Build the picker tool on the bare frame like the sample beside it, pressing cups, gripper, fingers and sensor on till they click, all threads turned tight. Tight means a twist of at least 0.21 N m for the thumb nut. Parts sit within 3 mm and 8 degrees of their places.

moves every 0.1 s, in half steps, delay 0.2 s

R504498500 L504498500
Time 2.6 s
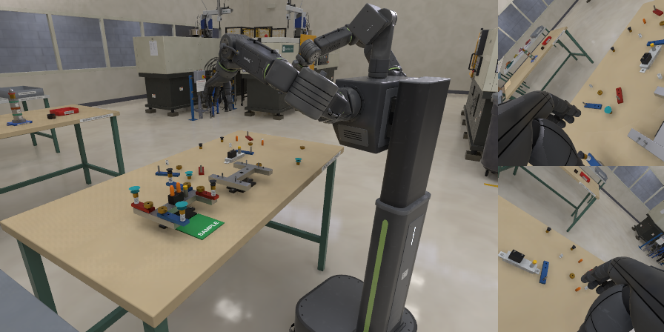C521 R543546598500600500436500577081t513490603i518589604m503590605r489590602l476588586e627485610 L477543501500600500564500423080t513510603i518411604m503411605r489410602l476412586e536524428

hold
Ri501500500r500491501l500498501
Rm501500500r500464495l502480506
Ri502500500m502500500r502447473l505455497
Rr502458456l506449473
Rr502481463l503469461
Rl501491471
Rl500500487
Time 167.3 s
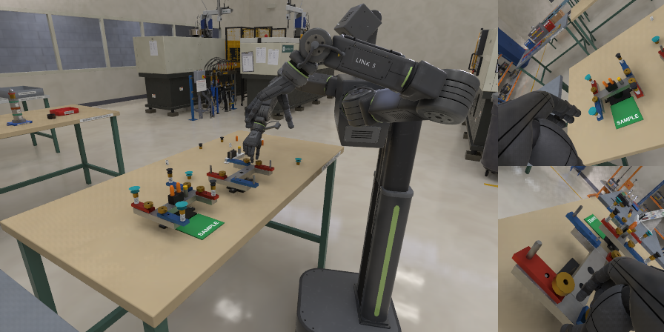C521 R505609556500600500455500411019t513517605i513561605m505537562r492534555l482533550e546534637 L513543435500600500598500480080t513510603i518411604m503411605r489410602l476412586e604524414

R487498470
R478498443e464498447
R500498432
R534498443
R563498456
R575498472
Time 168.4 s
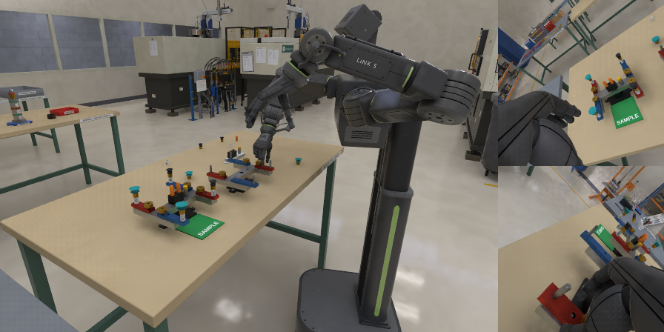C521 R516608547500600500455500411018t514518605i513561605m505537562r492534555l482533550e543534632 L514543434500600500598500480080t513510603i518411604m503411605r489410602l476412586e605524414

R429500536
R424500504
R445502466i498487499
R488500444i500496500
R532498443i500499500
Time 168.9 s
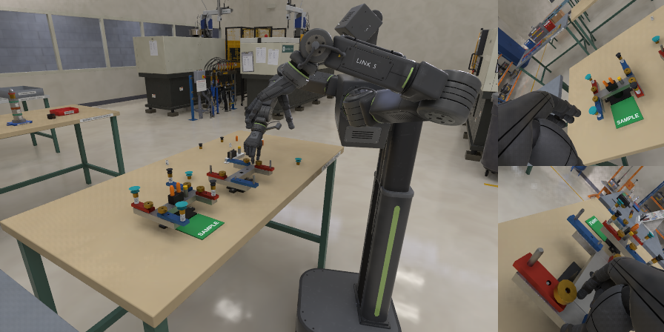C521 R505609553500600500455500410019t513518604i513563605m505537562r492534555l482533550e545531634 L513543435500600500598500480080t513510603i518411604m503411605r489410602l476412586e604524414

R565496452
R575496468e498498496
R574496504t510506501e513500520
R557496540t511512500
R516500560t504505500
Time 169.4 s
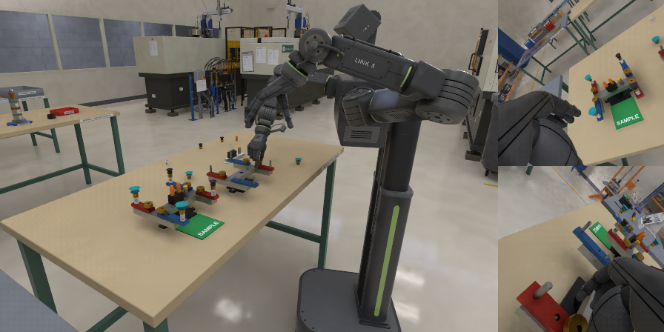C521 R510609544500600501455501411029t504508604i513561605m505537562r492534555l482533550e541531628 L513543435500600500598500480080t513510603i518411604m503411605r489410602l476412586e604524414

R472500559t500501500
R441500548
R429498534i499500500
R424500502t499499500i497493499e481494469
R443502466i498486499e466500445
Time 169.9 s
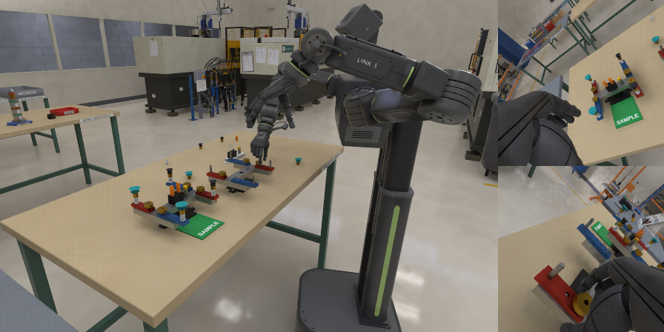C521 R512608552500600500456500410024t513518605i516572606m505537562r492534555l482533550e545529634 L514543434500600500598500480080t513510603i518411604m503411605r489410602l476412586e604524414

R488500444i499495500
R534498445i500499500
R565496454i500501500
R575498468
R574498504t510506500
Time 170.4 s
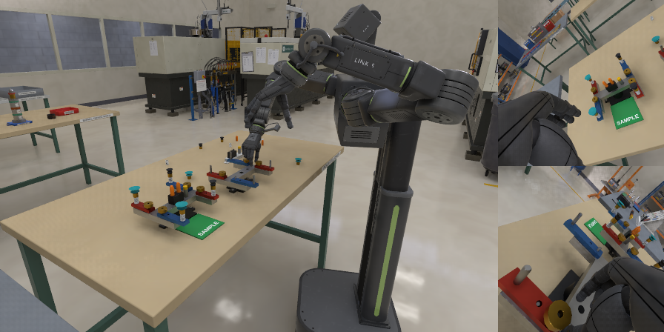C521 R505609546500600501455501411021t507515604i513560605m505537562r492534555l482533550e541527626 L513543435500600500598500480080t513510603i518411604m503411605r489410602l476412586e604524414

R557496540t511512500
R514498560t503505500
R472500557t500501500e521494531
R441500548e508494510
R429500534t499499500
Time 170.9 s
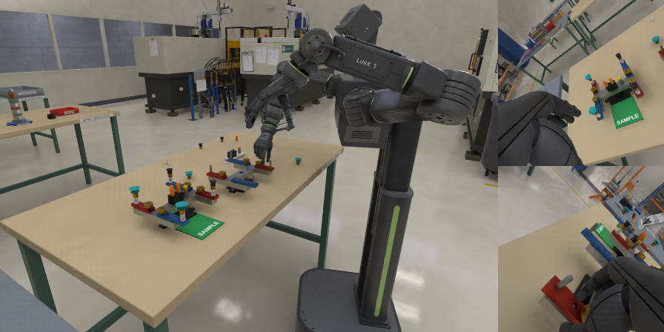C521 R516608549500600500455500411018t514519605i513561605m505537562r492534555l482533550e544528632 L514543435500600500598500480080t513510603i518411604m503411605r489410602l476412586e604524414

R426500504
R445500466i498486499
R490498444i500496500
R534498443i500499500
R565496452i500501500
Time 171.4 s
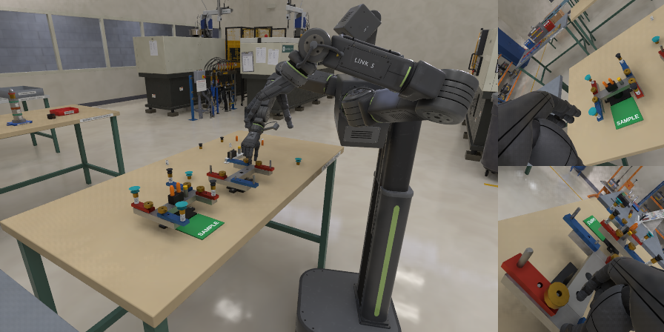C521 R503609552501600500455500411019t513518605i512561605m505537562r492534555l482533550e543528630 L513543435500600500598500480080t513510603i518411604m503411605r489410602l476412586e604524414

R575498468
R572498504t510506500e513502524
R557498540t510512500
R514500560t503505500e529488543
R472500557t500501500e521496531
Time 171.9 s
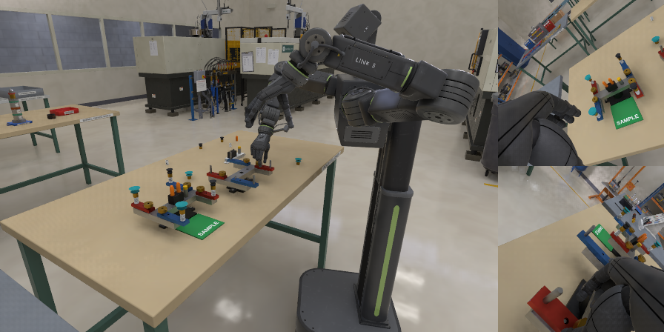C521 R514608544500600500455500411021t512516604i513561605m505537562r492534555l482533550e541528627 L513543435500600500598500480080t513510603i518411604m503411605r489410602l476412586e604524414

R441498548t498499500e508496510
R429500536
R428500504i498491499
R447500464i499486499
R490498442i500496500e468494445
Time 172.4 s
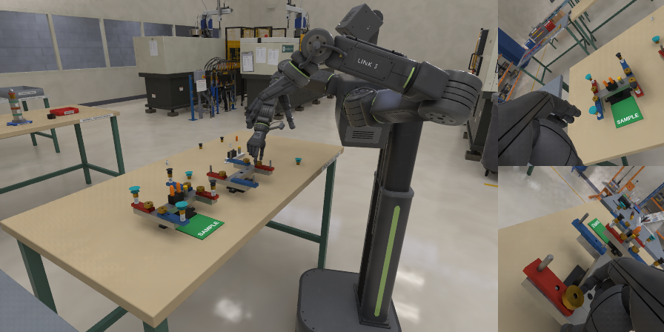C521 R508608553500600500456500410021t513518604i513567606m505537562r492534555l482533550e545527633 L514543434500600500598500480080t513510603i518411604m503411605r489410602l476412586e604524414

R532498443e479484457
R563498454i500501500
R575498468
R574498504t511506501
R559496540t514512501
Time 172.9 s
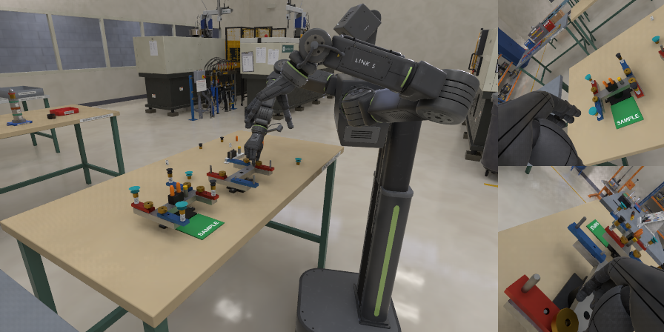C521 R508609544500600501455501411026t501510603i513561605m505537562r492534555l482533550e541526625 L513543435500600500598500480080t513510603i518411604m503411605r489410602l476412586e604524414

R516498560t505506500
R472500557t500501500e521494529
R439500548t498499500e510500516
R431500540e506520516
R437500536i496499500e504522514
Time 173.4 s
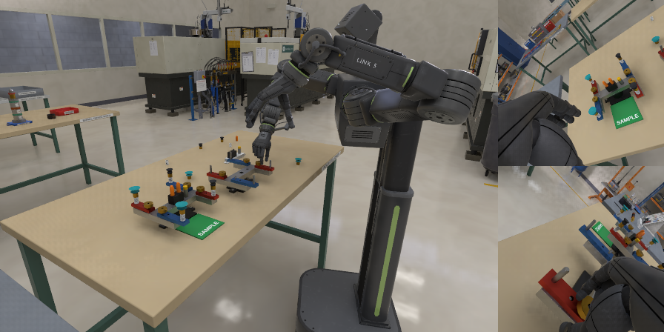C521 R514608551500600500456500410018t514518605i515562605m505537562r492534555l482533550e545527632 L514543435500600500598500480080t513510603i518411604m503411605r489410602l476412586e604524414

Ri494488499
R484502514i498490499
Ri499497500
Ri499500500
Ri500501500
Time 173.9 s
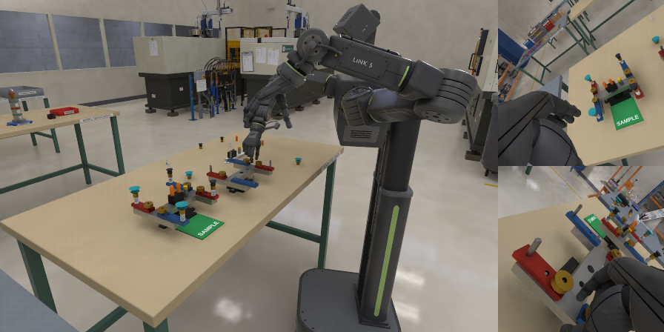C521 R505609556501600500455500411018t513517605i512560605m505537562r492534555l482533550e546530635 L512543436501600500598499480080t513510603i518411604m503411605r489410602l476412586e604524414

hold
R502500498
R515500476
R528500451
R529500453500498500500
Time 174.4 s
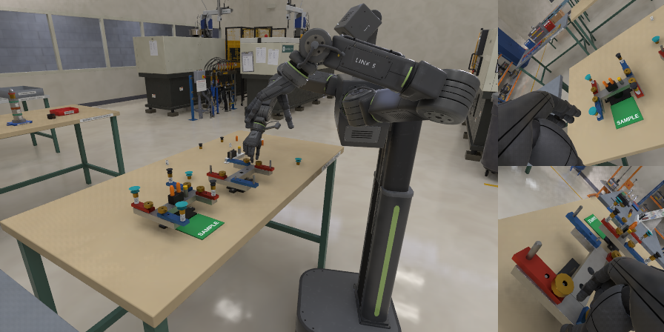C521 R505609555500600500455500411019t513517605i512561605m505537562r492534555l482533550e546530635 L513543435500600500598500480080t513510603i518411604m503411605r489410602l476412586e604524414

R519500469
hold
hold
hold
hold
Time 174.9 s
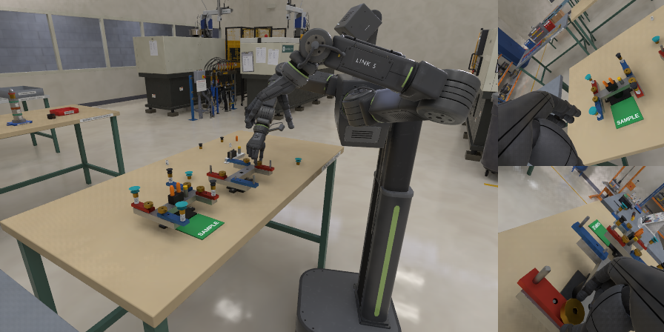C521 R509609548500600501456501410019t513517605i512561605m505537562r492534555l482533550e543529630 L513543435500600500598500480080t513510603i518411604m503411605r489410602l476412586e604524414

R504500502500488500500
R504500502500476500500
R504500502500468502500
R504500502498466502500
R504500502498476500500
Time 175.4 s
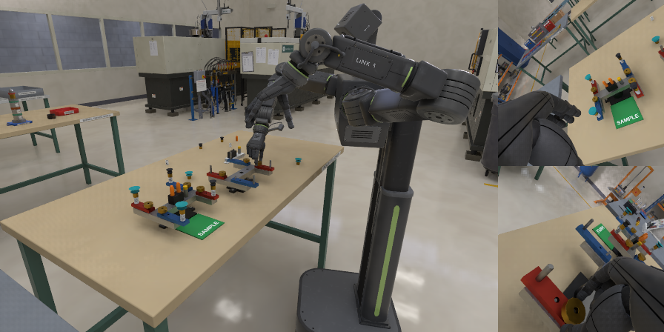C521 R509609548500600501463501407019t513517605i512561605m505537562r492534555l482533550e543529630 L513543435500600500598500480080t513510603i518411604m503411605r489410602l476412586e604524414

hold
R504498502
hold
hold
hold
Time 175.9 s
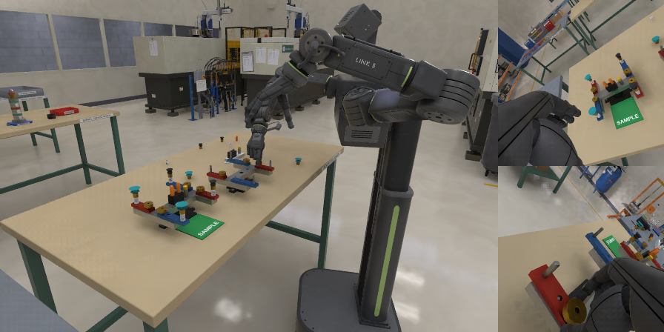C521 R509609548500600500476500403019t513517605i512561605m505537562r492534555l482533550e543533631 L513543435500600500598500480080t513510603i518411604m503411605r489410602l476412586e604524414

Rt500504500i500497500
Rt500506500i500495500
Ri500495500
Rt500505500i500497500
Rt500509498i501491498
Rt502525491i504475491m500500498r500500498l500500498
Rt505537480i507463480m501500497
Rt505540478i508461477r500500497l501500498
Rt505540477i508460476m500500497l501501498
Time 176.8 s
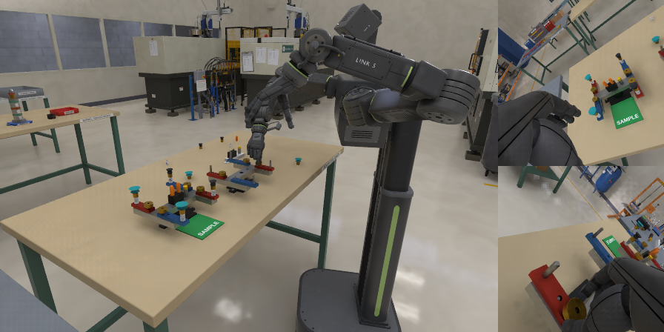C521 R509609548500600500475500403011t513523605i513557605m505537562r492534555l482533549e543533632 L513543435500600500598500480080t513510603i518411604m503411605r489410602l476412586e604524414

R502498500500508500500r500500498e498482492
R502498500500518500500m500500497r499500498l500500498
R502498500500526500500r499500498l500500498
R502498500500528500500e500474490
R502498500500530500500m500500498r500501498l500500498e502498502
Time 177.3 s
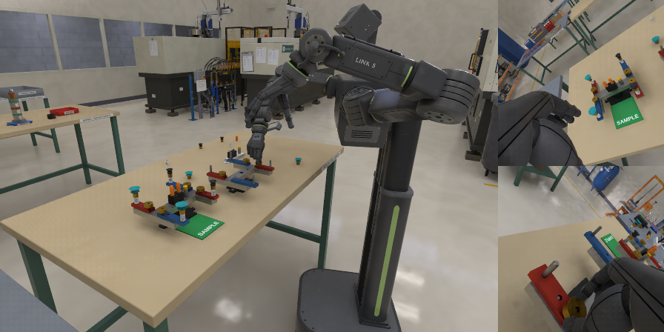C521 R509609549500600500471500404010t513524604i513557605m505537557r492534551l483534546e543531631 L513543435500600500598500480080t513510603i518411604m503411605r489410602l476412586e604524414

R502498500500530500500
R500498502500532502500
R500498502500532502500m500501498r500501498l500501499
R500498502500532502500
R498498502500532500500t512539478
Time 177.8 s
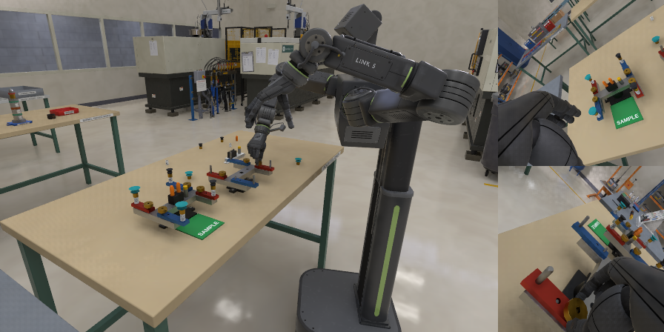C521 R510609548501600500452500412009t509525604i514557605m506537555r492535549l482533544e543529631 L513543435500600500598500480080t513510603i518411604m503411605r489410602l476412586e604524414

R498498502500532500500
R498498502500530500500
R498498502500530502500t515539477i507461477l500501500
R500498502500530502500
R500498502500532502500
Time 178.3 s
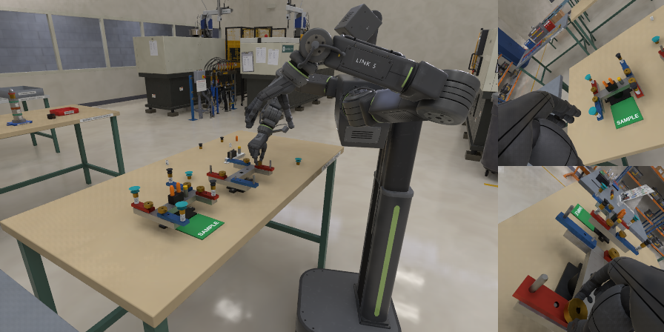C521 R510609548500600500436500423010t508524604i514556605m506538553r492536547l482534543e544535633 L513543435500600500598500480080t513510603i518411604m503411605r489410602l476412586e604524414

R502498500500532500500
R502498500500532500500
R502498500500530500500t505540477i509462478r500501500
R502498500500530500500
R502498500500530500500e489504482
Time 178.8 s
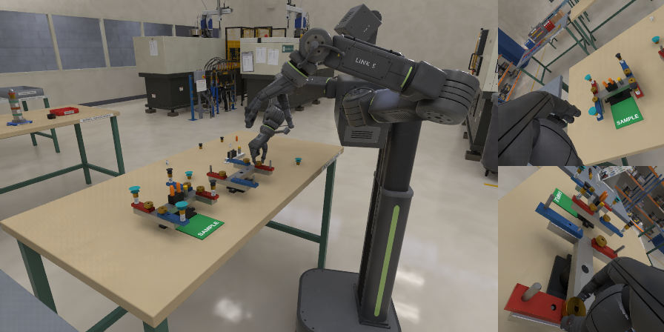C521 R509609549500600500419500441010t516524604i512557605m506538553r492536547l481535543e543540632 L513543435500600500598500480080t513510603i518411604m503411605r489410602l476412586e604524414

R502498500500532500500
R500498502500532500500
R500498502500532502500e489500482
R500498502500530502500 Le498502500
R500498502500524502500
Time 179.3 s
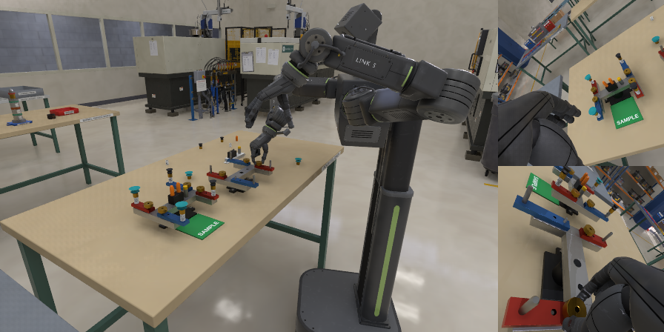C521 R510609548500600500408500460010t514524604i512557605m506538553r492536547l481535543e541541630 L513543435500600500598500480080t513510603i518411604m503411605r489410602l476412586e604524414

R500498502502518500500
R500498502502514500500
R500498502500512500500
R500498502500512500500
R500498504500512500500
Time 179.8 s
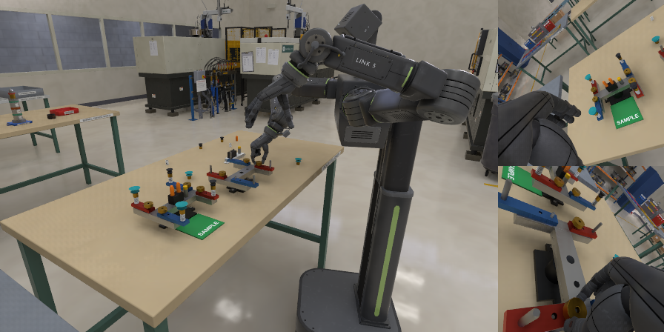C521 R510609548500600500403500474010t512524604i513557605m506538553r492536547l481535543e540541627 L513543435500600500598500480080t513510603i518411604m503411605r489410602l476412586e604524414

R500498504500512500500
R500498504500510500500e496490490
R500498502500510500500e494488486
R500498502502512500500e492482484
R500498504502512500500
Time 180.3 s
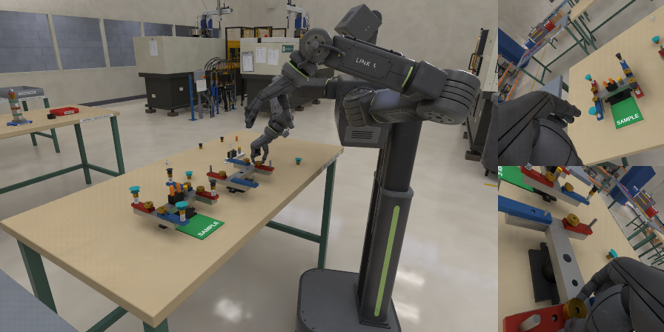C521 R510609548500600499402500481010t511524604i513557605m506538553r492536547l481535543e539542626 L513543435500600500598500480080t513510603i518411604m503411605r489410602l476412586e604524414

R500498504502512500500e494488486
R500498504500512500500e494484484
R500498504500512500500
R500498504500512500500e493482482
R500498504500512500500
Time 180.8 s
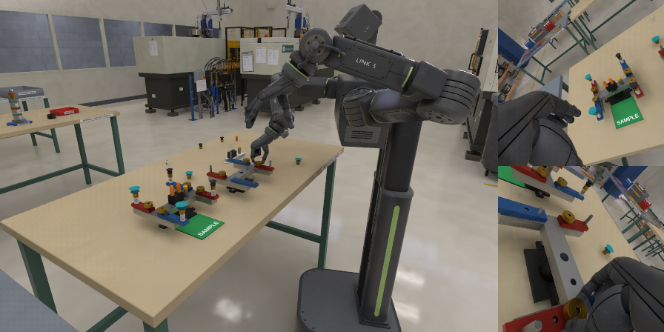C521 R510609548500600500401500488010t510524604i513557605m506538553r492536547l481535543e538539623 L513543435500600500598500480080t513510603i518411604m503411605r489410602l476412586e604524414

R500498504502512500500t513540477e493486482
R500498504502512500500
R500498504502512500500e493484482
R500498504500512500500 Le498504500
R500498504500512500500e496484484
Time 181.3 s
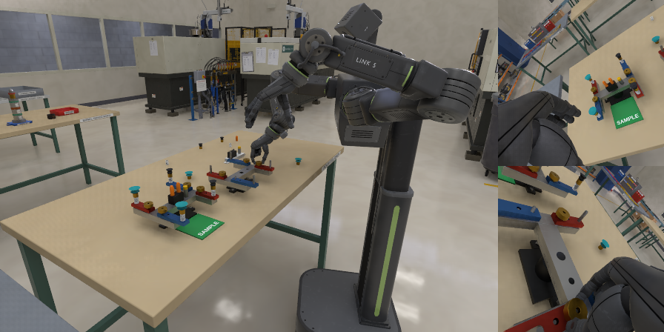C521 R510609548500600500400500496010t509524604i513557605m506538553r492536547l481535543e536536620 L513543435500600500598500480080t513510603i518411604m503411605r489410602l476412586e604523414

R500498504500512500500
R500498504500512500500e495482482
R500498504500512500500t514540476
R500498504502512500500e495482482
R502498502500500500500e500500502
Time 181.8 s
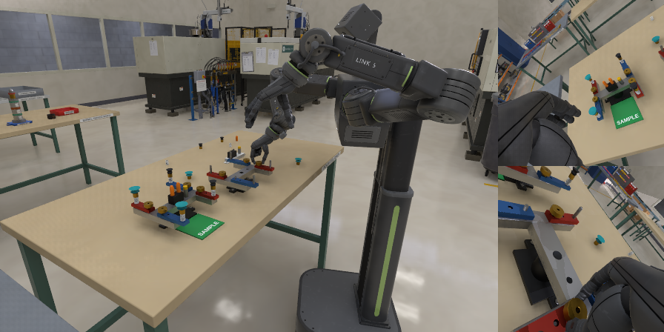C521 R510609548500600499400500503010t509524604i513557605m506538553r492536547l481535543e536534617 L513543435500600500598500480080t513510603i518411604m503411605r489410602l476412586e604523414

Re500504504
hold
hold
hold
Rt513537480i506465482
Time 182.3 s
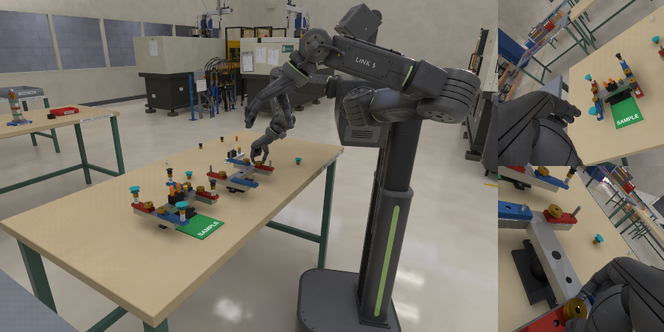C521 R510609548500600499400500504010t510524604i513557605m506538553r492536547l481535543e536533617 L513543435500600500598500480080t513510603i518411604m503411605r489410602l476412586e604523414

Rt507519494i502482494
Rt500499500i499500500
Ri500501500
Rt501499500i500502500
Rt501499500i500502500
Rt501497500i500503500
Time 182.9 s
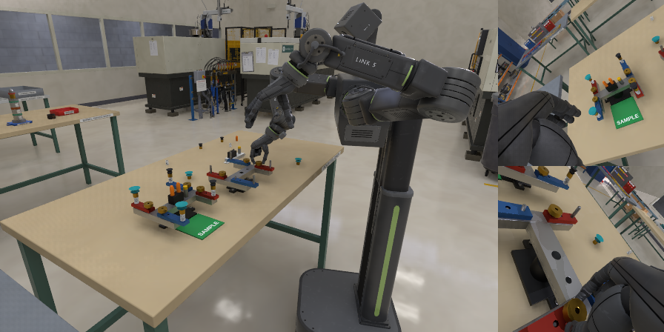C521 R509609548500600499400500504014t509521604i513558605m506538553r492536547l481535543e536533617 L513543435500600500598500480080t513510603i518411604m503411605r489410602l476412586e605523414

R502500502t502491500i500507500m500499504r500498502l501498502
Rt502493500m500498506r500499503l500499502
Rt502496500i500502500m500499506r500498505l500498505
Rt501500500i499498500m500500505r500499503l500499503
Rm500501504
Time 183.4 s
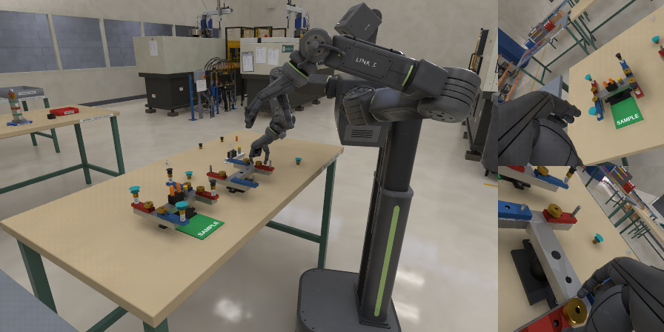C521 R510609548500600499400500505023t511515604i513565605m506536556r492535549l482534544e535533617 L513543435500600500598500480080t513510603i518411604m503411605r489410602l476412586e605523414

Rr500500502l501500501
hold
Rl500500501
Rr500500502l500500501
Rl500500501
R500492502500496500500t500496500i500504500l500500501
R496474504500486500500l500500501e508466508
R488460510500470500500e519452523
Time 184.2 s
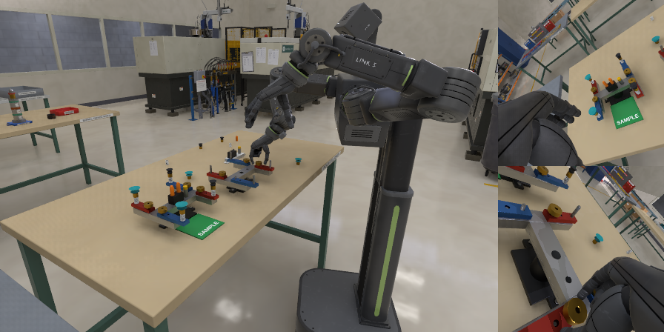C521 R510609548500600499400500505023t512515604i512563605m506537562r492534555l482533549e535533617 L513543435500600500598500480080t513510603i518411604m503411605r489410602l476412586e605523414

R479460517500448500500e529452545
R471472523500430500500e536464559
R465484525500420500500e536472559
R463490527500416500500e533468547
R463494527500414500500e527466529
